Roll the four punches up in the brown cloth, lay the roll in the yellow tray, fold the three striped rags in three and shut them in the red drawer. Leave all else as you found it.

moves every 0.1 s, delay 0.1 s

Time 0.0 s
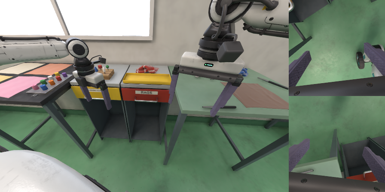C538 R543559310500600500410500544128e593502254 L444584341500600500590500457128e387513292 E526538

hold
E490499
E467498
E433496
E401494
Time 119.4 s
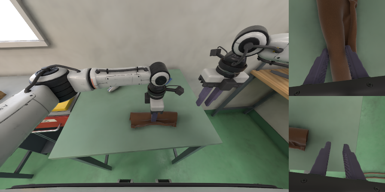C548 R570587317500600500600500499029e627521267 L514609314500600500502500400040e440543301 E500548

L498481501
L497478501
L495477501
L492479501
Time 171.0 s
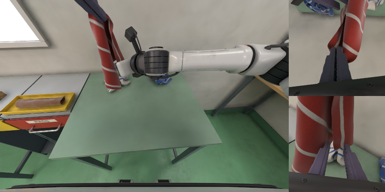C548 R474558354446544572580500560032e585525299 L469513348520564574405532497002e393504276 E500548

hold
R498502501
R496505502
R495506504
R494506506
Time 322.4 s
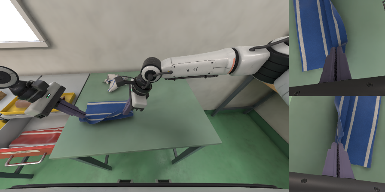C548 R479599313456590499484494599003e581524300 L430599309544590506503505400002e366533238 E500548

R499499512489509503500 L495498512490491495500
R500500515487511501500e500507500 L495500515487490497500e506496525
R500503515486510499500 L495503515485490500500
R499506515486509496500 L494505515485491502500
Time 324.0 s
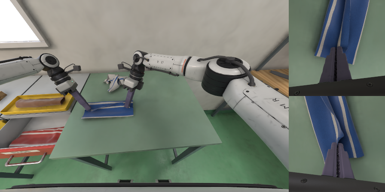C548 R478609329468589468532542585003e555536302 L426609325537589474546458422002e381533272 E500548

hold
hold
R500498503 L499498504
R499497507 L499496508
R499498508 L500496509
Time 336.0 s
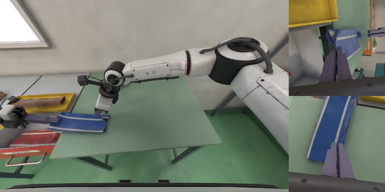C548 R449597312444583499493497600006e559525302 L392609306588546512546411506004e368545240 E500548

R539487514502501506500 L475499494499496506500
R540488514502502506504 L474500494498497507500
R540488513502502506500e550498491 L473500495498497507500
R539487513502501506500 L472500495499498507500
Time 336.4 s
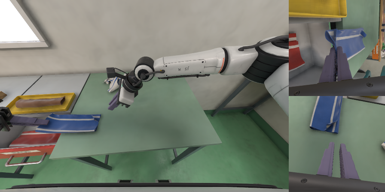C548 R466591318437577504497492600014e581524299 L380609303582555516554416511004e367543237 E500548

R538487513502501506500 L471500495499498508500
R536486512502502506505 L471501496498499509500
R535485511502502505500 L471503496498499510500
R535486511502502505503 L472506497499499510500
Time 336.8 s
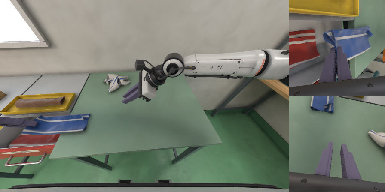C548 R483584324430571509501488599019e600526293 L368609301574565516564424514004e367542239 E500548

R535486512502501505500 L472509497499499511500
R534486512502501505500 L473510497499500511500
R533486511502502505500 L475510498500500511500
R532486510502502504504e524502479 L477510499500500510500
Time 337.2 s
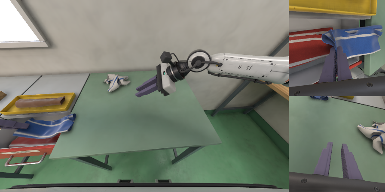C548 R498578329425565513504485599022e614530283 L356613300563576516575435515004e367542240 E500548

R531487510502502504500 L479509498500500510500
R530487511502502505500 L481510498500500510500
R529488510502502505500 L483510498500500509500
R527489508502501504500 L486510499500500508500
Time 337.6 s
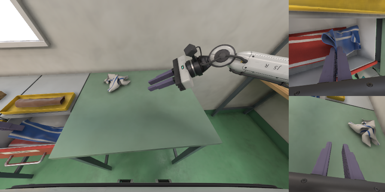C548 R512571334421559518509482598026e623532274 L347617299552584516583446515004e367542240 E500548

R516494505 L491507500500500505500
R505499502500500500503
hold
R499500500
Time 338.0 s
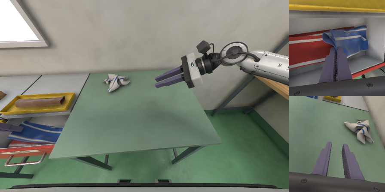C548 R516570335420557518509481598026e625533271 L345619299548586516585450515004e367542240 E500548

hold
hold
hold
L494502499500500504500
L488504498500499507500
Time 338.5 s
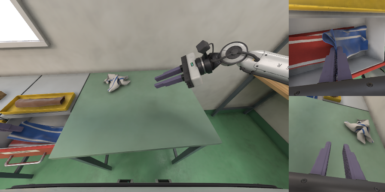C548 R516570335420558518509481598029e625533272 L345619299547587516586451515004e367541239 E500548

L485506498500499507500
L485508499500499507500
L484510499500500508500e499497501
L483511498500500508500
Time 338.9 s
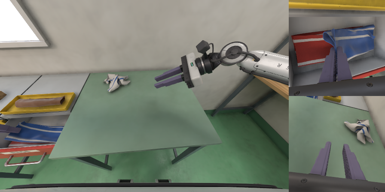C548 R516570335420558518509481598029e625532272 L338622298537591516590460516004e367540238 E500548

L484513499500499507500
L484516499500499506500
L485517499501499506500
L488517499501499505500
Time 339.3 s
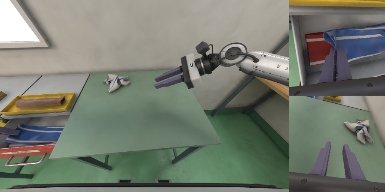C548 R516571335420558518509481598029e625533272 L331629297528594517594469516004e367543240 E500548

L491516499501500504500
L492516499501500503500
L495510500
hold
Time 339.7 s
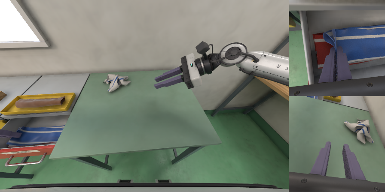C548 R516571335420558518509481598029e625533272 L328636297523595518595473516004e368546242 E500548

L500500500500500501500
hold
hold
hold
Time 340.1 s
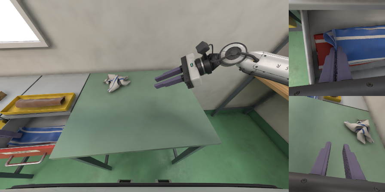C548 R516570335420558518509481598029e625533272 L327636297523596518595474516004e368546242 E500548

L498502499
L497505498500500500516
L497505499
L497503500500500500520
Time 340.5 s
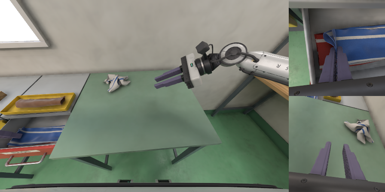C548 R516571335420558518509481598029e625533272 L327637297523596518595474516004e369547243 E500548

L497500501
L497496501
L499484500
L501471499
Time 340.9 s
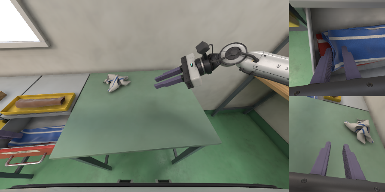C548 R516571335420558518509481598029e625533271 L326636297523596518595474516024e369546243 E500548

L504463499498501502500
L508461500496502504500
L512462500495503504500
L516463499495503503500
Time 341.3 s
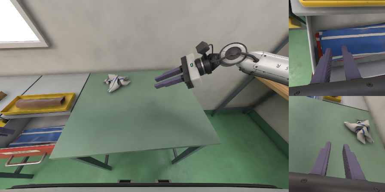C548 R516571335420558518509481598029e625533272 L328620297519597514597479515024e366537233 E500548

L519465500496503502500
L522467500498502502500
L524471501499502501500
L523475501499502500500
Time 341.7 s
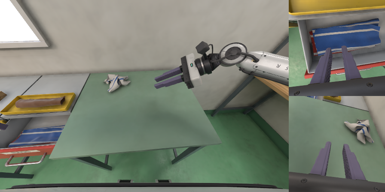C548 R516571335420558518509481598029e625533272 L337605297515599509598484513024e365532225 E500548

L515486501
L505496500
hold
hold
